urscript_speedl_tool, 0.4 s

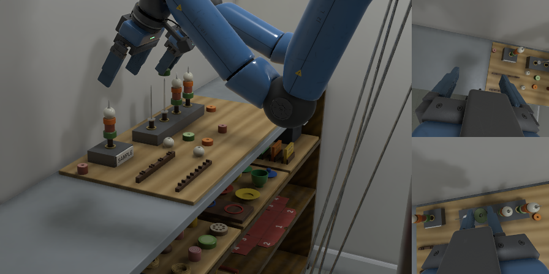R -105 448 1689, -52 82 25, 42 -1 91, 31. L -168 343 1241, -46 87 21, 42 0 91, 94. Base. Camera 651, 1 36 93, 100 -2 0

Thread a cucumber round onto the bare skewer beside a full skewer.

speedl(in_tool([-0.027, 0.002, 0.040, 0.00, 0.00, 0.00]), a=5) # right
rq_move(179) # right
speedl(in_tool([0.000, 0.000, 0.000, 0.00, 0.00, 0.00]), a=5) # left
rq_move(0) # left
set_base([0.000, 0.000, 0.000])
